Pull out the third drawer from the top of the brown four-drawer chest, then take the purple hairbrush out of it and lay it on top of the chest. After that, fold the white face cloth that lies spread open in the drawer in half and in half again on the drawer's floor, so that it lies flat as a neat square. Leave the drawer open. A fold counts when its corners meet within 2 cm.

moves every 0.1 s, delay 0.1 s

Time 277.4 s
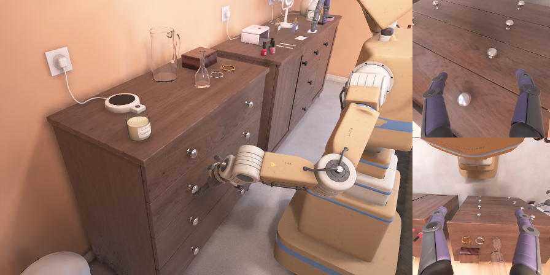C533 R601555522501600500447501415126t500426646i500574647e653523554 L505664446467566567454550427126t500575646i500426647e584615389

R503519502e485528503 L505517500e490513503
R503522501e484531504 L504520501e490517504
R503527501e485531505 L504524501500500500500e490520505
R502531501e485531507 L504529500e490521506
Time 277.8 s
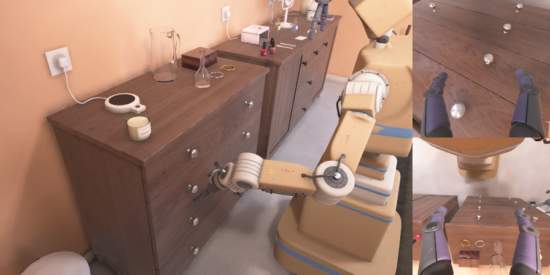C533 R601564523500600500447501415126t500426646i500574647e653531555 L505672446467567567454550427126t500575646i500426647e584622388

R502528501499500500500e485530506 L504526500e491521505
R503523501e484531505 L505522500e491520505
R503522501e484531505 L504519500e491520505
R503523501e484531504 L504521500e491520505
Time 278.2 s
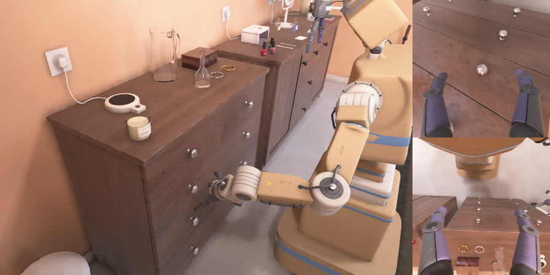C533 R601574523501600500447500415126t500426646i500574647e652540557 L505683446467567567454550427126t500575646i500426647e584630388

R502524501e484531504 L504522500e490521505
R503522501e484531504 L504520501e491520505
R503524501e484531505 L504522501e490521505
R503523501e484531504 L504520500500500500500e490520505
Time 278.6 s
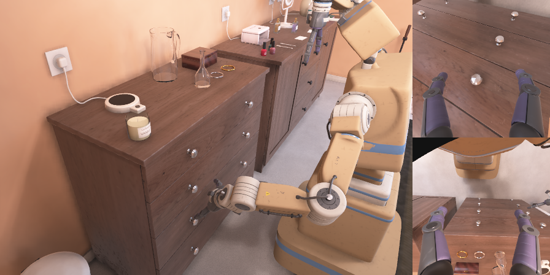C533 R601583523501600500447500415126t500426646i500574647e650549558 L505692446467567567454550427126t500575646i500426647e584639388

R502524500e484531504 L504522500e491521505
R502522500e484530504 L504521500e491520505
R502522501500500499500e483530505 L503519500e491519504
R500525503499500499500e482532507 L503520500e491519504
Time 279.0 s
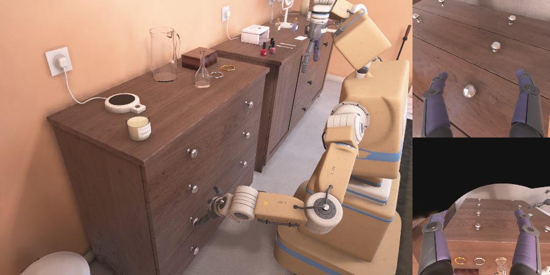C533 R601592523501600500447500415126t500426646i500574647e649558559 L505701446467567566454550427126t500575646i500426647e584648388

R498528504499500498500e479534508 L503522501e491521504
R497528505498500498500e479535508 L503521501e491520504
R495529505498500497500e478535508 L503521501e491520504
R495530506498500497500e478536509 L503521500e491521504
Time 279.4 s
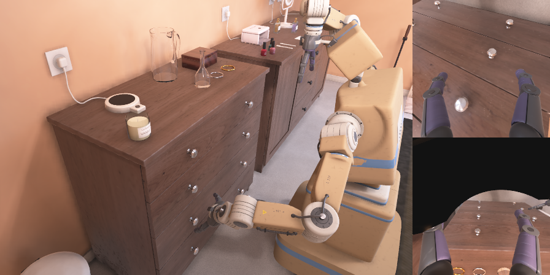C533 R598603525504600498447500415126t500426646i500574647e645569561 L505710446467567566454550426126t500575646i500426647e584656388

R495530505498500497500e478536508 L503520500e491521504
R495531505498500498500e478537509 L503521500e491521504
R495531506498500498500e477537509 L502521501e491521504
R495530506498500497500e478537509 L502520501e491520504
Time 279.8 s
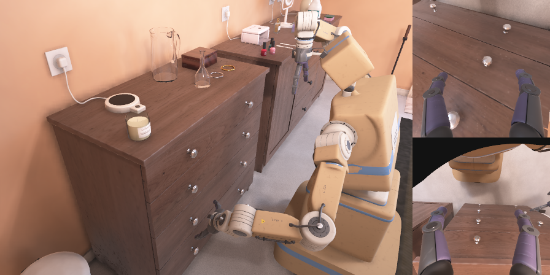C533 R595615526508600495447500415126t500426646i500574647e640580564 L505719446467567566454550427126t500575646i500426647e583666388

R495530506498500497500e478538508 L502519501e492521504
R496526505498500497500e479537507 L502516501e492521503
R498519503e482531505 L502511501501500501500e492516503
R500512502e485523504 L502506500e493508503
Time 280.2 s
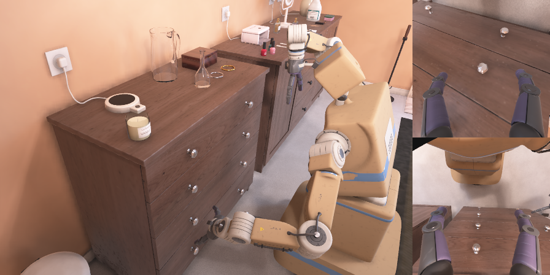C533 R593625528513599493447500415126t500426646i500574647e636591566 L505726446467567566454550427126t500575646i500426647e584675388

R501506501500500500500e488514502
Re490509501
hold
hold
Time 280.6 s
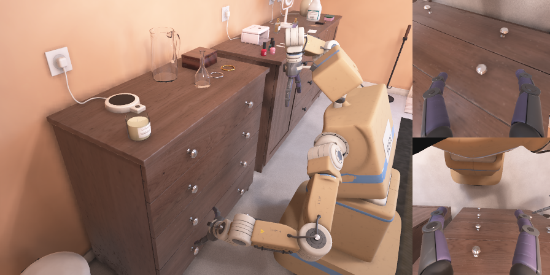C533 R592626528513599492447501415126t500426646i500574647e636592566 L504726446466566567454550427126t500575646i500426647e584675388

hold
L501501503t500488500i500512500
L499501505
L496503508t500489500i500511500
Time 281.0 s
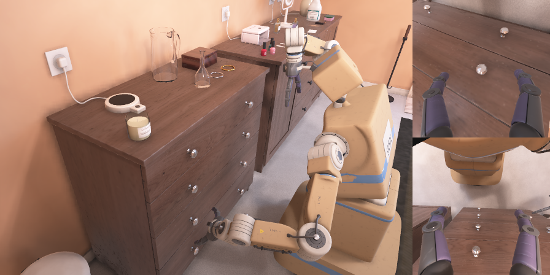C533 R592627528513599492447501415126t500426646i500574647e636592566 L504727447466566567454550427113t500565647i500435647e583675389

L493504512t500493499i500510499
L491505515t500494500i500511500
L489506517t500494500i500511500
L489506517t500494500i500512500
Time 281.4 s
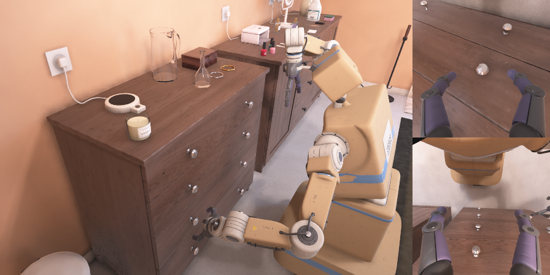C533 R592627528513599492447501415126t500426646i500574647e636592566 L499729452467566567454550427093t500557646i500447647e577675391

L489506516t500493500i500512496
L490507516t500493500i500512492
L492508514t500492500i500513485
L495508512t500492497i500510487
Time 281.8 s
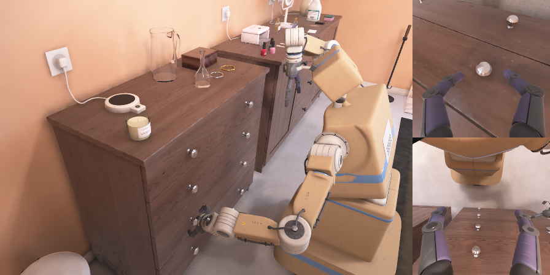C533 R592627528513599492447501415126t500426646i500574647e636592566 L493733459467566567454550427068t500548646i500463639e571674395

L497508511t500492494i500503493
L498508509t500492491i500502497
L499508508t500490488
L500507506t500490493i500503499
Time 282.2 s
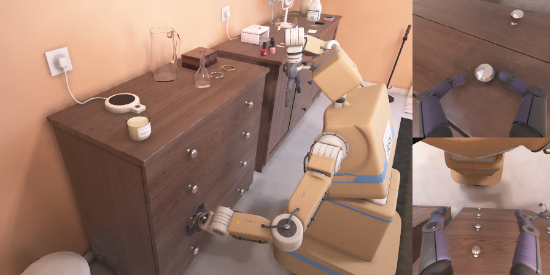C533 R592627528513599492447501415126t500426646i500574647e636592566 L491736463467566567454550427052t500537637i500469631e567677398

L501504504t500491500i500511496
L502502502t500502502i500500499
Lt500501496i500498500
L502499501t500502496
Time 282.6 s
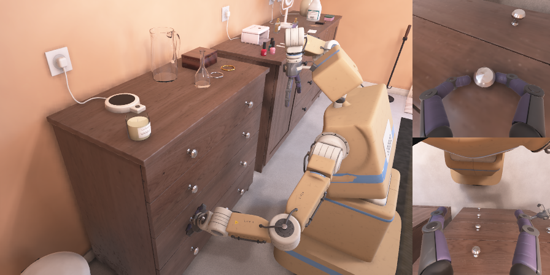C533 R592627528513599492447501415126t500426646i500574647e636592566 L490738464467567567454550427043t500532634i500472629e567678399

Lt500500496i500497501
Lt500500498
hold
hold
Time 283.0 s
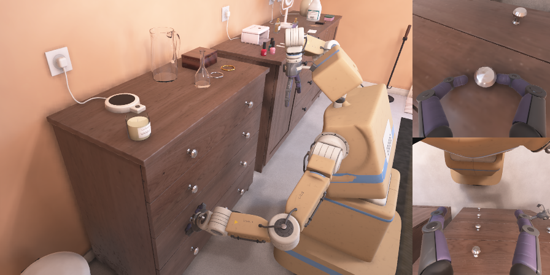C533 R592627528513599492447501415126t500426646i500574647e636592566 L490738465467566567454550427046t500532630i500469630e567678399

L505499498
hold
hold
hold
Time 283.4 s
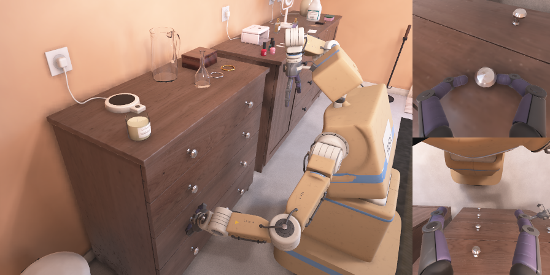C533 R592627528513599492447501415126t500426646i500574647e636592566 L490738464467566567454550427046t500532630i500469630e567678399

Lt500496500i500505500
hold
Lt500494500
Lt500499500i500505500
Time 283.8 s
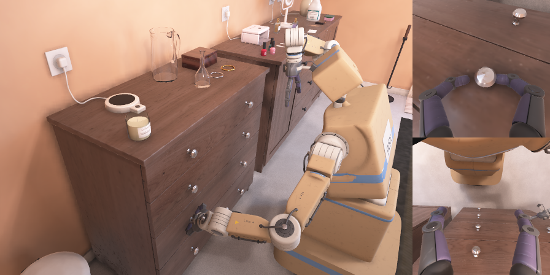C533 R592627528513599492447501415126t500426646i500574647e636592566 L490738464467566567454550427038t500529630i500474630e567678399

Li500505500
Lt500501500
Li500505500
Li500505500
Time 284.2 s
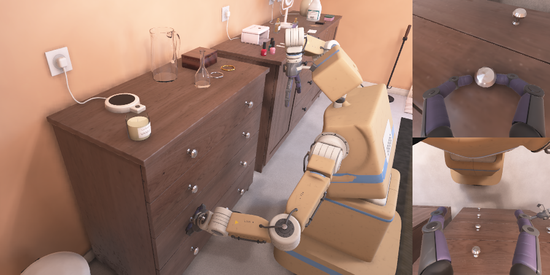C533 R592627528513599492447501415126t500426646i500574647e636592566 L490738464467566567454550427034t500529630i500478630e567678399

hold
Li500505500
Li500505500
hold
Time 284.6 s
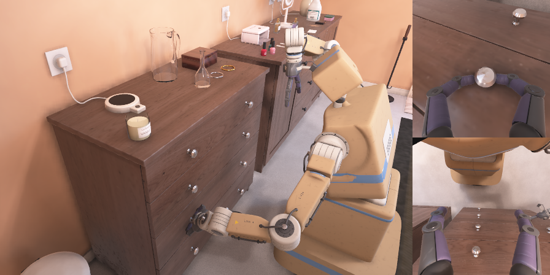C533 R592627528513599492447501415126t500426646i500574647e636592566 L490738464467566567454550427028t500529630i500484630e567678399

Li500505500
Li500505500
Lt500494499i500503499
Lt500490497i500507495
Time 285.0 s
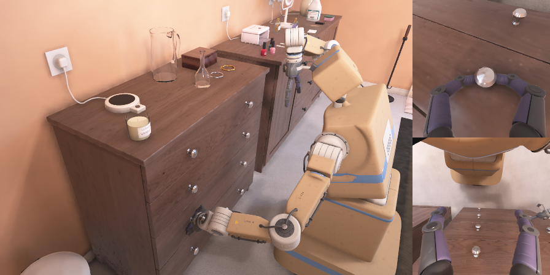C533 R592627528513599492447501415126t500426646i500574647e636592566 L490738464467566567454550427024t500528630i500488631e567678399

Lt500489497i500509494
Lt500488496i500513493
Lt500489496i500513493
Lt500490496i500513493
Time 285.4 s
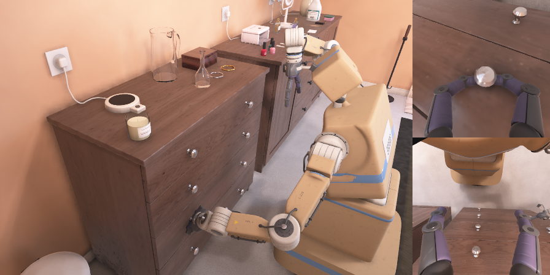C533 R592627528513599492447501415126t500426646i500574647e636592566 L490738465466566567454550427008t500519628i500495627e567678399

L507500496t500489495i500513492
L510500495t500488493i500515489
L516500491t500487492i500516487
L524500486t500483491i500520486
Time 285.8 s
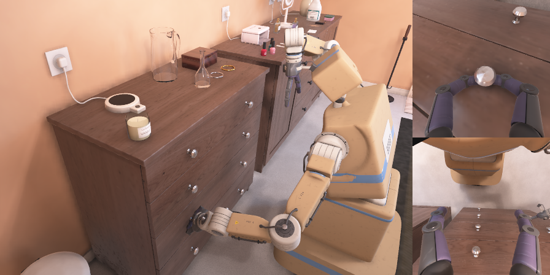C533 R592627529514599492447501415126t500426646i500574647e636592566 L491737464466566567453550427007t500518630i500495629e568678398

L532501481
L538501478
L544501474t500483489i500522484
L550502470
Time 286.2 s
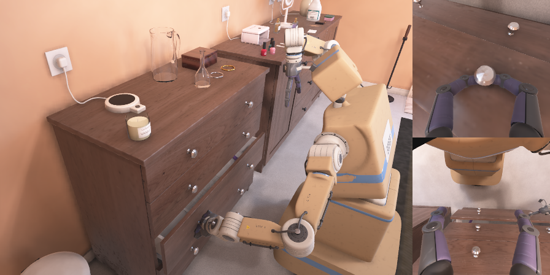C533 R592627528514599492447501415126t500426646i500574647e636592566 L502737456466566567453550427006t500518631i500495630e579676390

L553502468
L554502467
L553502467
L553502467
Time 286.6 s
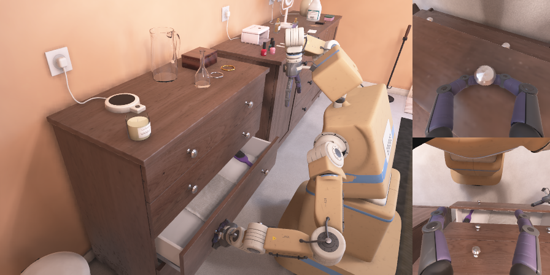C533 R592627528513599492447501415126t500426646i500574647e636592566 L520737445466566567453550427006t500518631i500495630e599676385

L554502467
L553502467t500482489i500523483
L552502468
L551502469
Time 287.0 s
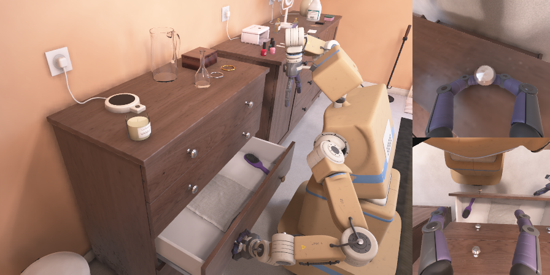C533 R592627528513599492447501415126t500426646i500574647e636592566 L539737433466566567453550427006t500517631i500495631e618673383

L545502473
L538502477
L532502482
L529502484
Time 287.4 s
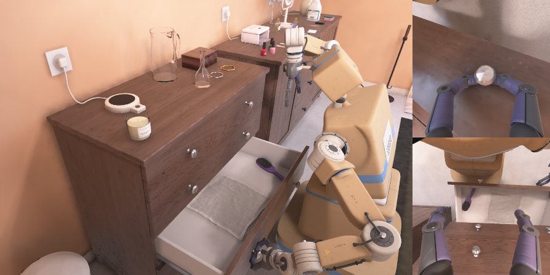C533 R592627528513599492447501415126t500426646i500574647e636592566 L552737425466565567452550428006t500518632i500495631e629668384

L527503485t500480487i500524481
L501499500500500500500
L501500500t500478485i500526478
hold
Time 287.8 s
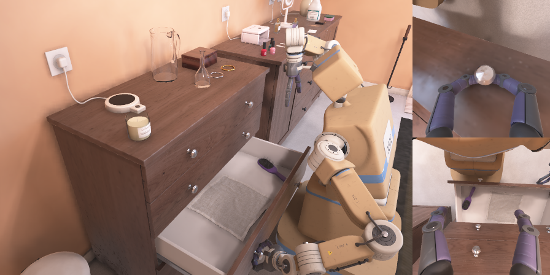C533 R592627528513599493447501415126t500426646i500574647e635592566 L552737424466565568451549428005t500517632i500495633e628668384

R503501501 L503499499
hold
hold
L501500500
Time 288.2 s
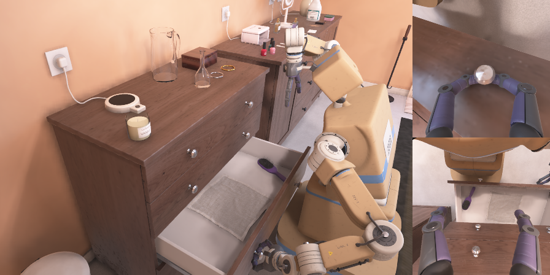C533 R592627528513599493447501415126t500426646i500574647e636592566 L552737424465565568451549428005t500517633i500495633e629668384

hold
hold
L501501500
hold
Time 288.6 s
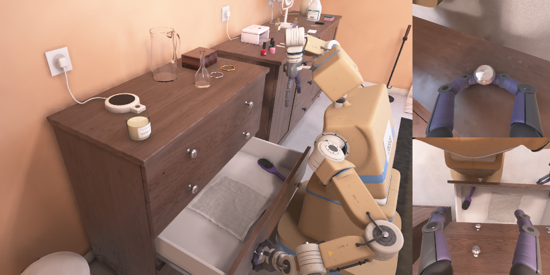C533 R592627528513599493447501415126t500426646i500574647e636592566 L552737424465565568451549428005t500517632i500495633e628668384

hold
hold
hold
hold
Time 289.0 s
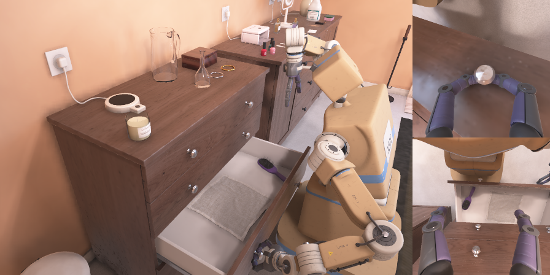C533 R592627528513599493447501415126t500426646i500574647e636592566 L552737424465565568451549428005t500517632i500495633e628668384

hold
hold
R502503502499504498500t500505500i500494500 Lt500484490i500522484
R501504504497509496500t500512500i500488500 Lt500494497i500508495
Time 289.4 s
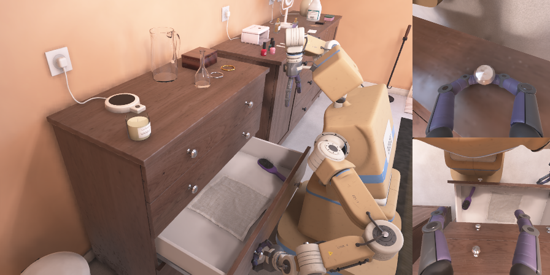C533 R592627528513599492446501416126t500427646i500572647e636592566 L552737424465565568451549428005t500517632i500495633e628668384

R500507507496514493500i500489500 Lt500501500i500499500
R500508508496517492500t500510499i500490499 L500500500t500503500i500497500
R501508508496518492500t500507500i500489500 L501496497t500505500i500495500
R500508508496518492500t500506500i500489500 L501490494t500515498i500479498
